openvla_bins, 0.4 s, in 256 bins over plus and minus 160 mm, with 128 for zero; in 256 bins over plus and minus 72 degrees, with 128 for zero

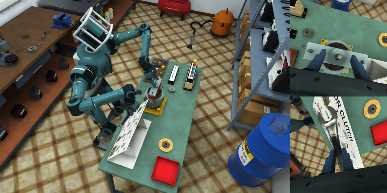R -96 105 1290, -4 65 76, 88 38 -29, 17. L 81 -111 1582, 44 69 58, -31 72 -62, 64. Base. Camera 2150, 4 -65 -76

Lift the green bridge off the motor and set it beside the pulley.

128 128 128 128 128 128 0 128 142 142 128 128 128 149 128 128 128
